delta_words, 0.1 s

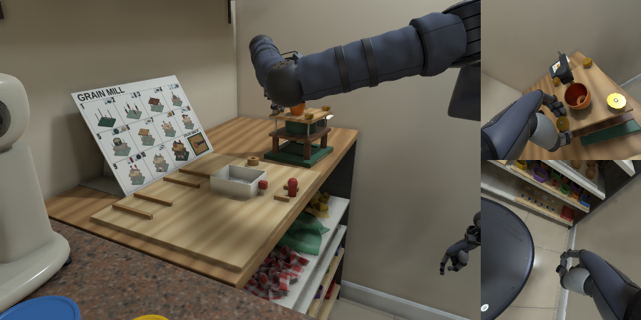R 780 821 1004, 24 93 -28, -60 37 71, 0, tips 32 78 95, 29 110 121, 5 40 64, -10 37 59, -22 37 54. L 117 240 1105, 0 100 0, -41 0 -91, 35, tips 15 -21 125, 24 -71 125, 6 -72 126, -10 -40 66, -21 -39 59. Camera 1308, 0 35 94, 100 1 0

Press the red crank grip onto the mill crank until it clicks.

R right 0t501500500i500500500m500500500r500500500l500500500 L right 0 open 1t500500500i500499500m500500500r500500500l499500500
